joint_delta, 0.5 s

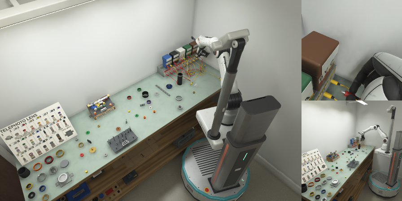R joints 5 45 71 -42 48 75, 848 -114 924, 21 24 -95, 39 -91 -14, 0, tips 26 53 154, 26 79 157, 9 64 89, -14 61 79, -31 60 72. Torso joints 515. Base. Camera -741 688 2110, 69 -11 -72, -23 -97 -7

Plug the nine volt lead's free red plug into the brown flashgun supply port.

R501501499500499499500t501506498i501495498m500500500r500500500l501500500 B500500500
